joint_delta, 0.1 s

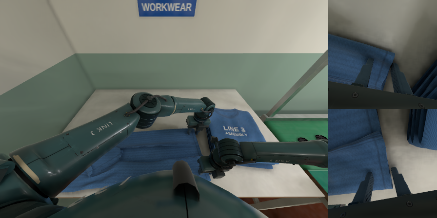R joints 74 48 -111 128 -120 67 74, 290 -149 17, 0 9 -100, 22 -97 -9, 37. L joints 78 -21 -116 35 -80 74 70, 490 -104 18, -3 9 -100, 22 -97 -10, 37. Torso joints 421. Base. Head 8 44. Camera 111 11 553, 71 10 -69, 14 -99 0

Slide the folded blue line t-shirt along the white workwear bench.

R499500500499499499500500 L498499500498500500499500 B500500500 E500500
